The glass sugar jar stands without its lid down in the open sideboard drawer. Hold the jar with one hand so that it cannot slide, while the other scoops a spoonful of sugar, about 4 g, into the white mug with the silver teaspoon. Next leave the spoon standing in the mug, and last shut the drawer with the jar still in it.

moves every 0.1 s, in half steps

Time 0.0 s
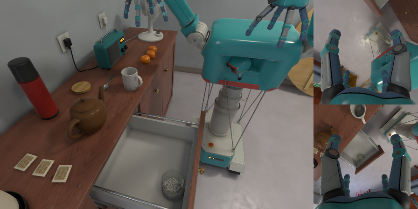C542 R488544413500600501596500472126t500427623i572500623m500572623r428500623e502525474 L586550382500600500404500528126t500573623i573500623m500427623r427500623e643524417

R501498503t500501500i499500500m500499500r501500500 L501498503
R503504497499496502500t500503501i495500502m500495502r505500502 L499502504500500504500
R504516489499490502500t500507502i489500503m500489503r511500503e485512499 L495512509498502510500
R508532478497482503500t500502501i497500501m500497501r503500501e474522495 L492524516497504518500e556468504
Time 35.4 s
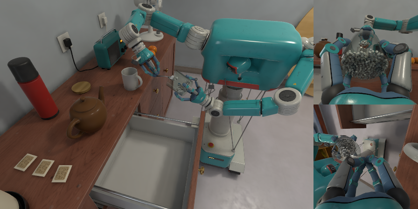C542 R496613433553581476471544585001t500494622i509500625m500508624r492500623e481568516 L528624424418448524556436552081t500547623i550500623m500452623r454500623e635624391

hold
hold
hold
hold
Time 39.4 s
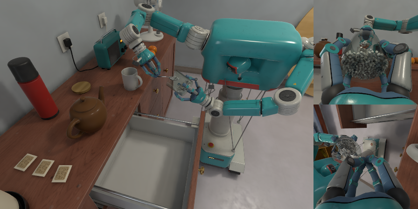C542 R497613433554581477470544585001t500494622i509500625m500508624r492500623e481568516 L528624424418448524556436552081t500547623i550500623m500452623r454500623e635624391

R492490505
R479482509500502500500
R474476512
R474474512
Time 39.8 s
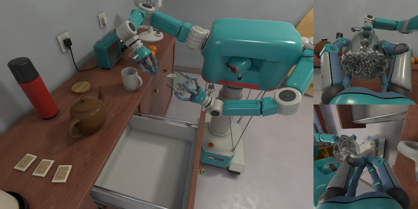C542 R493610434554581476471544585001t500494622i509500625m500508624r492500623e481568517 L528624424418448524556436552081t500547623i550500623m500452623r454500623e635624391

R474466513501502498500
R471460515499506497500
R464460516499510497500e503508510
R455466524499514497500
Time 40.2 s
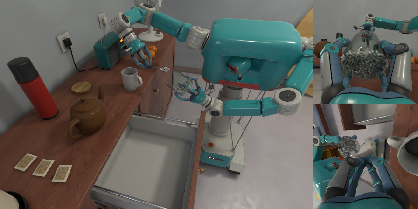C542 R485602437554580473477545586001t500494622i509500625m500508624r492500623e482568518 L528624424418448524556436552081t500547623i550500623m500452623r454500623e635624391

R446480529500520500500
R440490533500524500500
R437496536500526500500
R437498536500526500500
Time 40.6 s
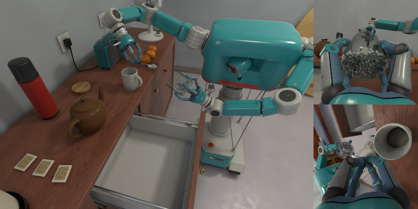C542 R472601444548580464493545589001t500494622i509500625m500508624r492500623e484569523 L528624424418448524556436552081t500547623i550500623m500452623r454500623e635624391

R438498534500524500500
R438498534500524500500e506506513
R440504533500526500500
R446506531499524502500
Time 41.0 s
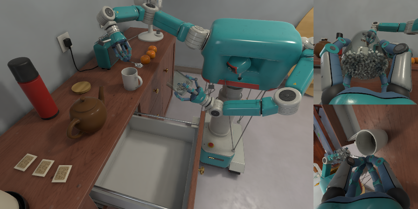C542 R459602451541580455510545589001t500494622i509500625m500508624r492500623e486570526 L528624424418448524556436552081t500547623i550500623m500452623r454500623e635623391

R453508527499522502500
R460508521500518500500
R470506517500514500500
R481504510500508500500
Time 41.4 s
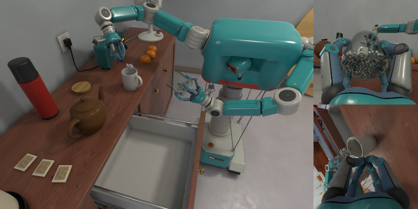C542 R451604455535580451520545587001t500494622i509500625m500508624r492500623e487569527 L528624424418448524556436552081t500547623i550500623m500452623r454500623e635624391

R491500507500504500500
hold
hold
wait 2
R500498500e503486497
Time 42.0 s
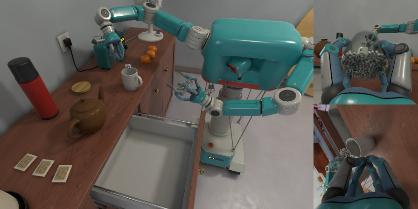C542 R450604455534580450521545587001t500494622i509500625m500508624r492500623e487569527 L528624424418448524556436552081t500547623i550500623m500452623r454500623e635623391

Re508474497
Re507472494
Re507474494
Re507472492
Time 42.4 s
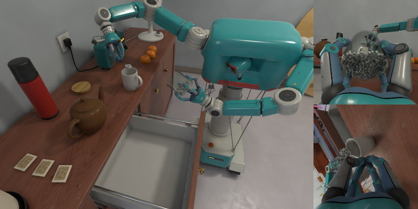C542 R450604455534580450521545587001t500494622i509500625m500508624r492500623e488564526 L528624424418448524556436552081t500547623i550500623m500452623r454500623e635624391

Re507472492
Re508472490
Re508474490
Re509474488
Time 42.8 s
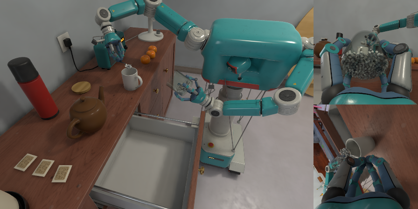C542 R450604455534580451521545587001t500494622i509500625m500508624r492500623e490558524 L528624424418448524556436552081t500547623i550500623m500452623r454500623e635624391

R500498500e508474486
R502500501502502501500e507478488
R502500501505502504500e507484494
R504500500511504506500
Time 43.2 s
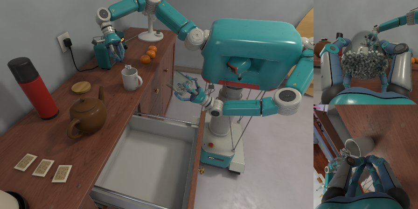C542 R450604455533581452521543588001t500494622i509500625m500508624r492500623e491553521 L528624424418448524556436552081t500547623i550500623m500452623r454500623e635624391

R506504500516508508500
R509508499520508510500
R511504498524510511500
R512500496529512513500
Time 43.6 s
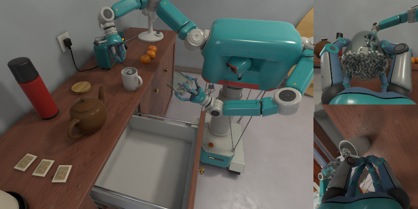C542 R451606455524589463524532592001t500494622i509500625m500508624r492500623e493550520 L528624424418448524556436552081t500547623i550500623m500452623r454500623e635624391

R514492492530512516500
R516488491530512516500
R516488491530512516500
R515490489530512516500
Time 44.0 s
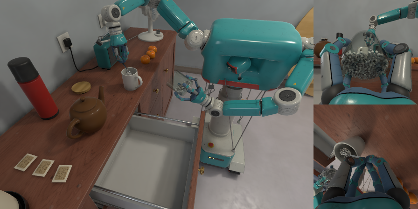C542 R454605453510598483530513595001t500494622i509500625m500508624r492500623e495544516 L528624424418448524556436552081t500547623i550500623m500452623r454500623e635624391

R516492487531514514500
R516494485529514513500e490498470
R516496485529512515500e480508473
R517498483531512514500e475510465
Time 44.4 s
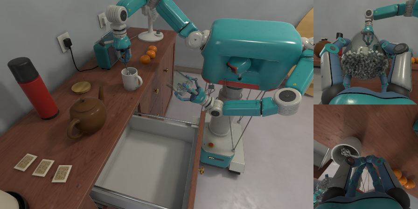C542 R457604450498600506538496592001t500494622i509500625m500508624r492500623e493543510 L528624424418448524556436552081t500547623i550500623m500452623r454500623e635624391

R518502481531512514500e474512456
R516508480530514516500e476512450
R516510480530514516500e486504441
R516510480529512513500e493496433
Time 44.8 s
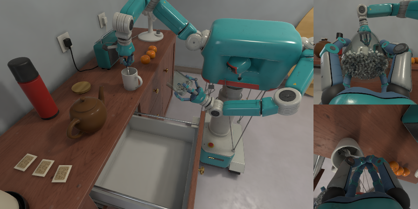C542 R460606446488595530549480585001t500494622i509500625m500508624r492500623e489545499 L528624424418448524556436552081t500547623i550500623m500452623r454500623e635624391

R516510480527512512500e503490430
R514510480525512514500e507490430
R513510482522508510500e514490435
R509506486518506509500e515490444
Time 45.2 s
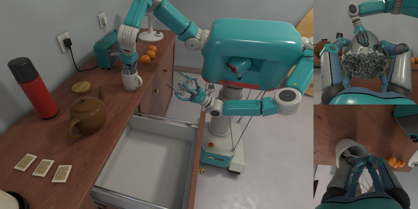C542 R463608442482586548557469576000t500494622i509500625m500508624r492500623e490543484 L528624424418448524556436552081t500547623i550500623m500452623r454500623e635624391

R507504492512504507500e510496463
R504502495507504505500e502502477
R503500499504502501500
hold
